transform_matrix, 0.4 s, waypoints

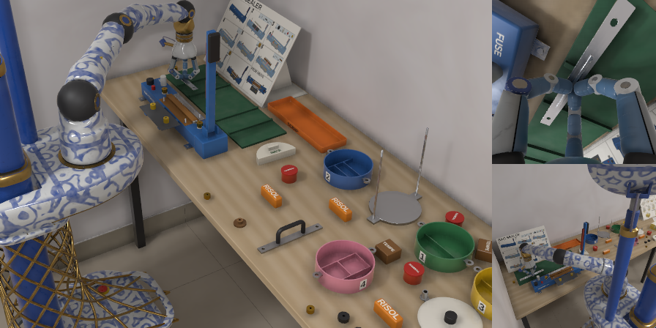R 559 386 41, -5 0 -100, 100 0 -5, 2, tips 0 -11 133, 7 5 132, -6 5 132. Base. Camera -397 -1643 1245, 42 70 -58, 86 -51 0
matrix: -0.003 0.999 -0.053 0.559 1.000 0.003 0.003 0.386 0.003 -0.053 -0.999 0.041; gripper: 0.002; thumb: 0.000 -0.011 0.133; index: 0.007 0.005 0.132; middle: -0.006 0.005 0.132
base: 0.000 0.000 0.000

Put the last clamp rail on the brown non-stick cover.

matrix: 0.007 0.999 -0.049 0.550 1.000 -0.008 -0.009 0.373 -0.010 -0.049 -0.999 0.123; gripper: 0.000; thumb: 0.000 -0.007 0.131; index: 0.004 0.002 0.130; middle: -0.005 0.003 0.130
